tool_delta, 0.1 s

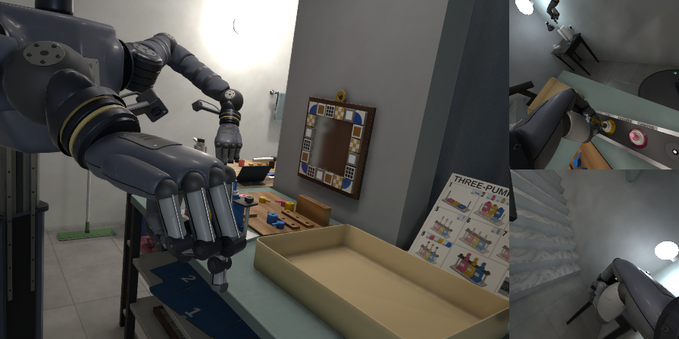R -12 161 302, 38 90 -19, 80 -43 -43, 0, tips 21 44 80, 18 47 124, 6 44 75, -10 40 66, -22 39 60. L -68 279 1167, 0 100 0, -7 0 100, 0, tips 15 -37 124, 16 -55 125, 7 -45 63, -10 -43 56, -22 -41 51. Base. Camera 456, 3 22 97, 99 -12 0

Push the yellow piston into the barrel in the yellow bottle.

R500500500t500500500i500501501m500500500r500500500l500499500 L499501509500500500500t502489497i502511496m500500500r500500500l501500500
